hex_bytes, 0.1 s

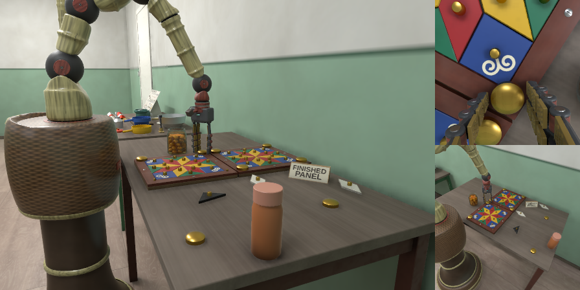R -65 326 1316, 0 100 0, -81 0 58, 52. Base. Camera 371, 0 23 97, 100 0 0

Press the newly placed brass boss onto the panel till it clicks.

7FB8027C1800800800E78800800800
